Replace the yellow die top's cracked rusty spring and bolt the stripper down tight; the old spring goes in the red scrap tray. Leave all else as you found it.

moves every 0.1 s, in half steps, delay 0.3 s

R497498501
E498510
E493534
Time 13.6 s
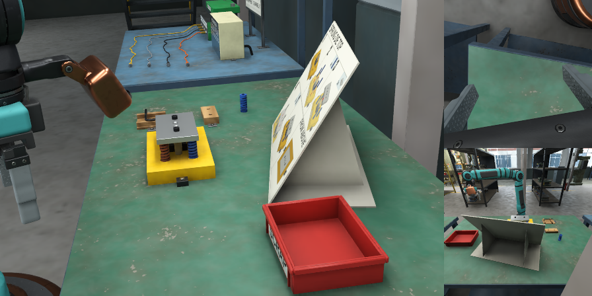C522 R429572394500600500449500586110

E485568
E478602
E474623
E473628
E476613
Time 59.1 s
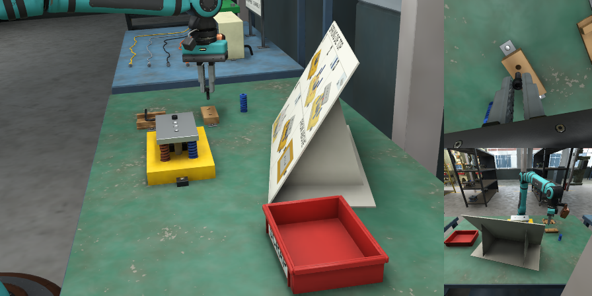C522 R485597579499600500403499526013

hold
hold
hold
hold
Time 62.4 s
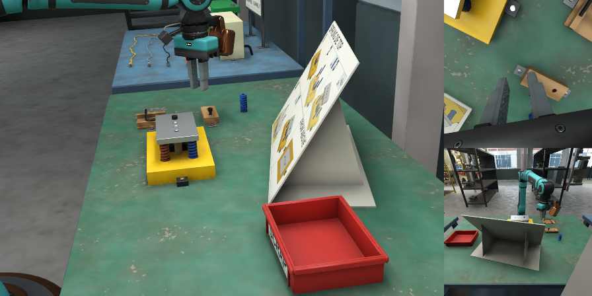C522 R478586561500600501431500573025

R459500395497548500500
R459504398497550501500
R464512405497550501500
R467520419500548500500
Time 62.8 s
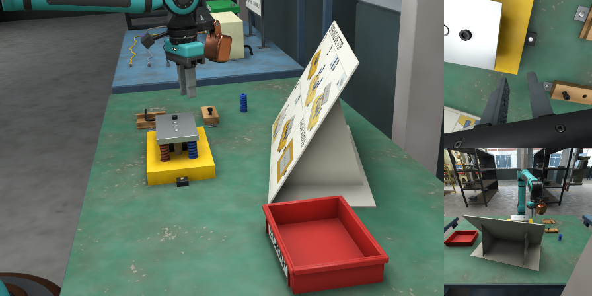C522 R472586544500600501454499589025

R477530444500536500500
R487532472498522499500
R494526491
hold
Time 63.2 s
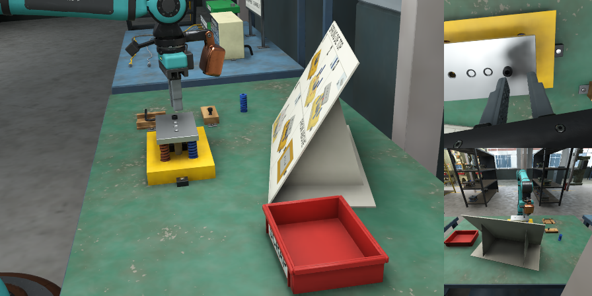C522 R466589529500600501480499598025

hold
hold
hold
hold
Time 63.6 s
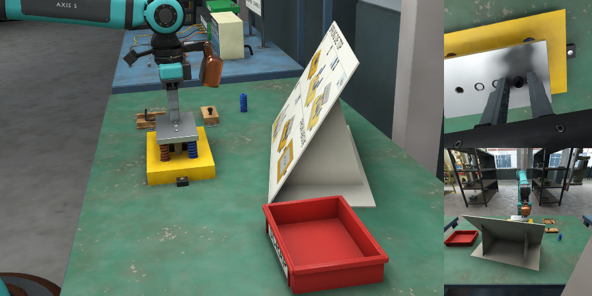C522 R466593528500600500484500599025

R498498500500538500495
R498498500500576500500
R498498500500608500500
R498498500500612500500
R498496500500582500500
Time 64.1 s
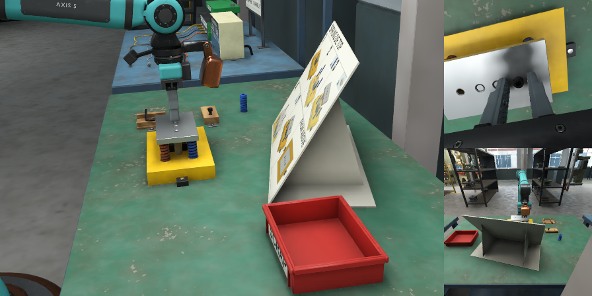C522 R466593528500600500501500600025

hold
hold
R498498501
hold
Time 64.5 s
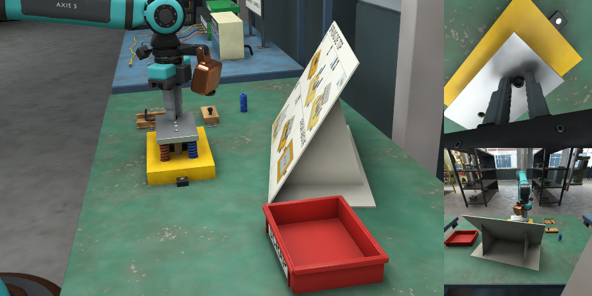C522 R466593528500600500550500587020

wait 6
R496498500
hold
hold
hold
hold
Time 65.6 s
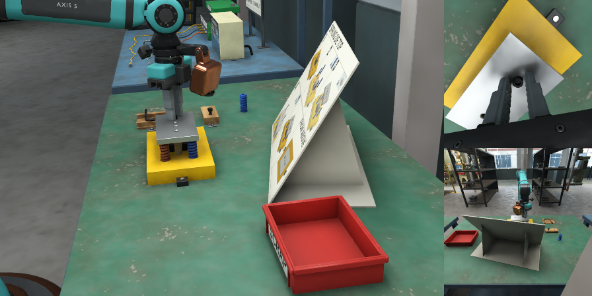C522 R466593528500600500550500586020

R498498501499456498481
R498498501499412498500
R498496501500374500500
R498496501500364500500
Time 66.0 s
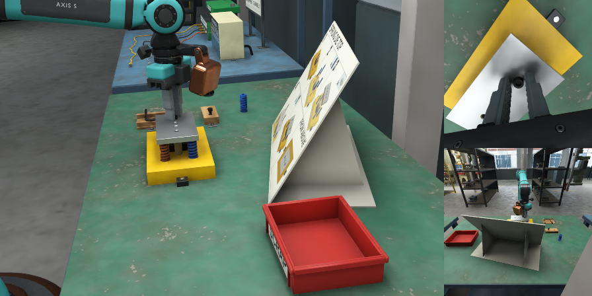C522 R466593528500600500547500588020

R498496500502362500500
R498496500502362500500
R498496500502362500500
R497496501500362500500
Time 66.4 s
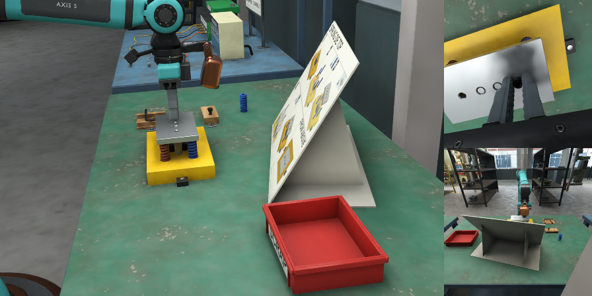C522 R466593528500600499475501597012

R497496500500362500500
R497496500500362500500
R498496501500362500500
R498496501500362500500
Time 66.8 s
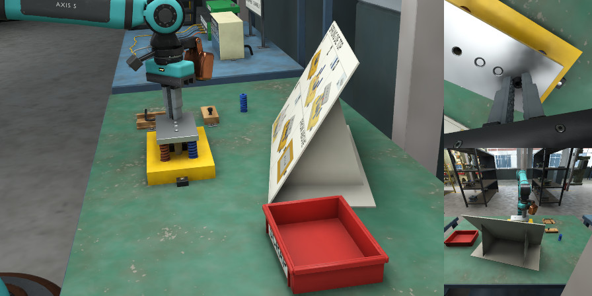C522 R466593528500600500413500550012

R496496500500362500500
R496496502500362500500
R496496501500362500500
R497496501499362502500
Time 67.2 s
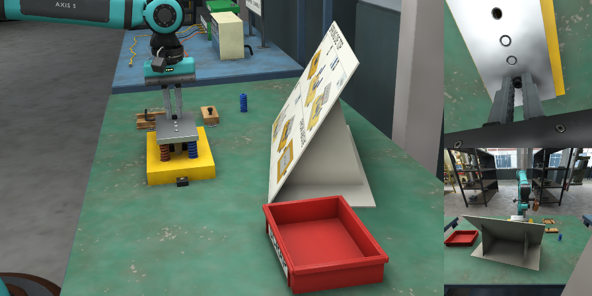C522 R466593528501600500404501473012

R497496500499362502500
R496496501498368501500
R496496500498406501500
R496496501500448500500
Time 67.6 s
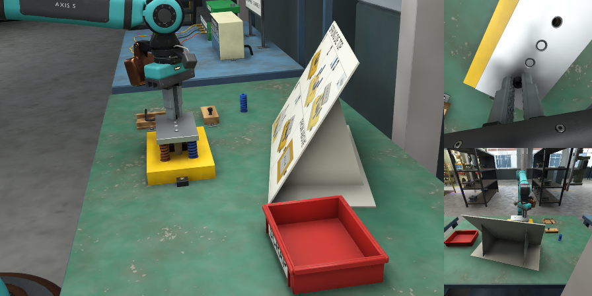C522 R466593528500600500452500412012

hold
R496498500
hold
hold
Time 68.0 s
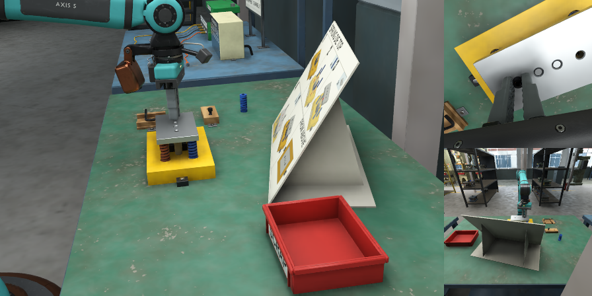C522 R466593528500600500493500400012

R496498500500548500510
R496498500500594500507
R496498500500632500500
R498498501501642502500
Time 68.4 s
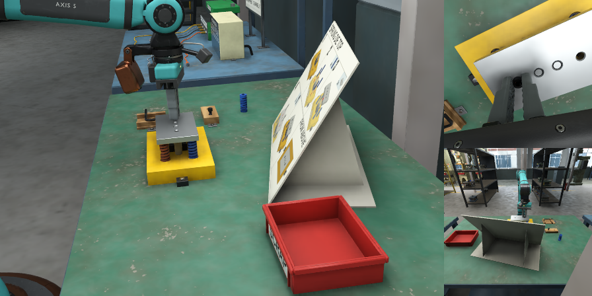C522 R466593528500600500489500401015

R498498501501644502500
R499498498500644500500
R498498499500644500500
R498498499501644498500
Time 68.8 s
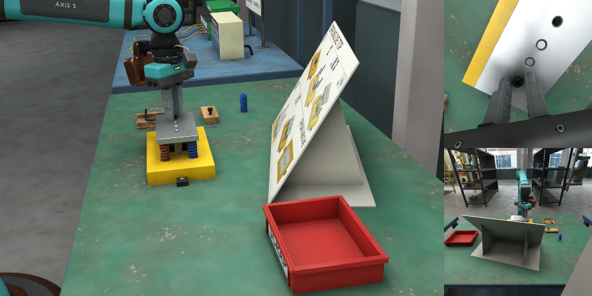C522 R466593528500600500422500437019

R498498501501644498500
R498498500500644498500
R496496501500644500500
R497496499500644500500
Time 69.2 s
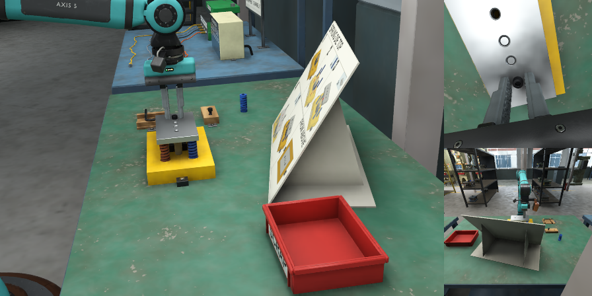C522 R466593528500600500401500515019

R497498499500644500500
R497498500500644500500
R497498501500644500500
R497498501500644500500
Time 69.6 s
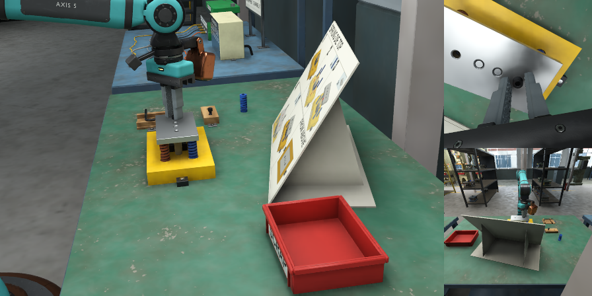C522 R466593528500600500445500583019

R498498500500644498500
R498498500500644498500
R498498500500644500500
R498498501498644501500
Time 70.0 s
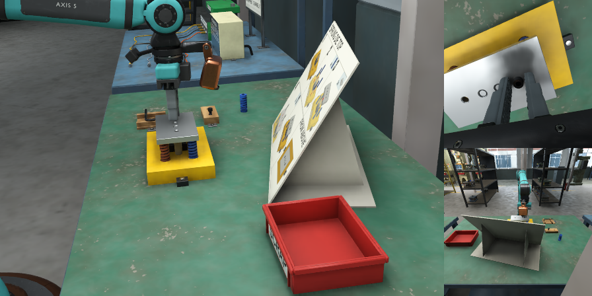C522 R466593528500600500524500597019

R498498501498644501500
R497498500500644500500
R497496501500644500500
R498496499500644500500
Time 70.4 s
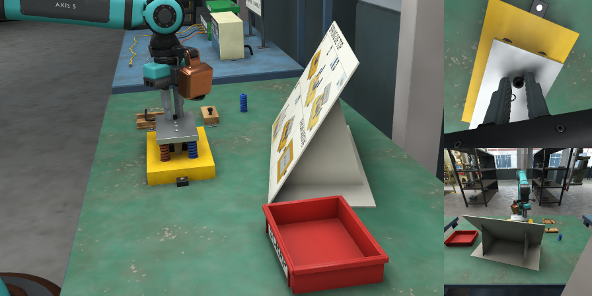C522 R466593528500600500588500547019

R498498500500644500500
R498498500500644500500
R498498501500644500500
R498498501501638502500
